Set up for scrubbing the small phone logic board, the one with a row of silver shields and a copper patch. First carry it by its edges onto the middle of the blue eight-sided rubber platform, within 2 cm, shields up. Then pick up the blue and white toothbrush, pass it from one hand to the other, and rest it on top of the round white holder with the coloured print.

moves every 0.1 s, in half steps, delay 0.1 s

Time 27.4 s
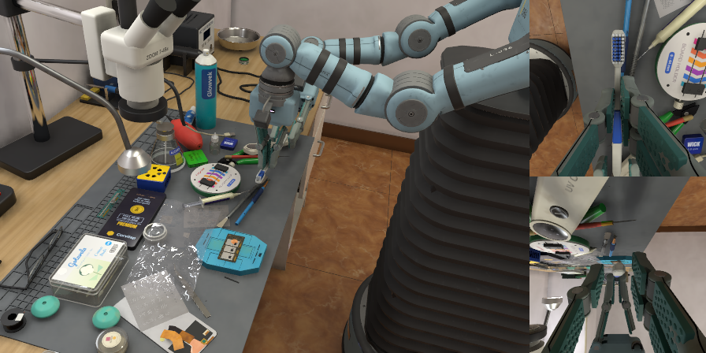C537 R521635460474550417595500470029e594590504 L513633435499600500405499531005e570589419

hold
R500500500500500500479
hold
hold
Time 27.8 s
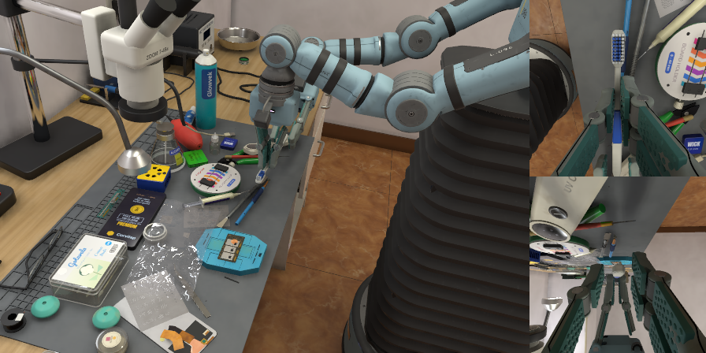C537 R521635460474550417595500470027e594590504 L513633435499600500405499531005e570589419

hold
hold
hold
L500500500500500500522
R500500500500500500490
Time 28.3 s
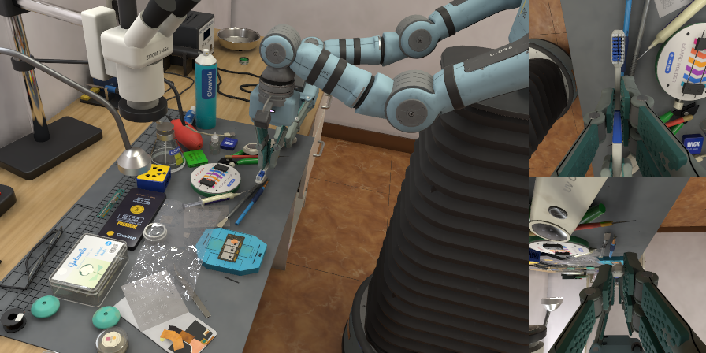C537 R521635460474550417595500470011e594590504 L513633435499600500405499530005e570589419

hold
hold
L498494498
L491488497501500504500
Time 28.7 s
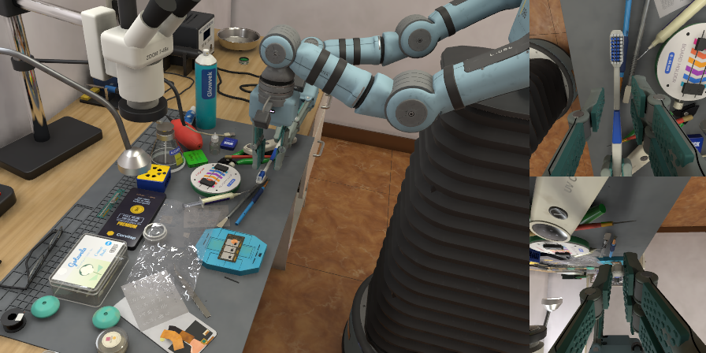C537 R521635460474550417595500470011e594590504 L513633435499600500405499530028e570589419

L479476496501498508500
L468464489502498514500
L461456476503496518500
L458456457503496520500
